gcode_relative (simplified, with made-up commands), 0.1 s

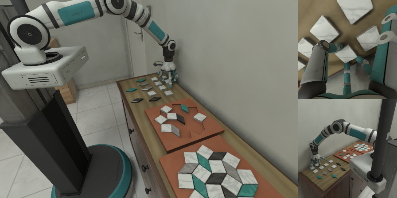R 642 335 825, 0 0 -100, 96 28 0, 51, tips 0 -34 147, 112 -37 130, 20 26 147, -20 26 147, -112 -36 129. Base. Camera 486 -600 1315, 0 82 -57, 100 -4 -6

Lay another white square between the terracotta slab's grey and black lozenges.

G91 G1 X0.0 Y0.0 Z0.0 A0.0 B0.0 C0.0 S34.0
M100 (thumb) 0.0 -2.8 0.2
M100 (ring) -1.8 3.2 0.1
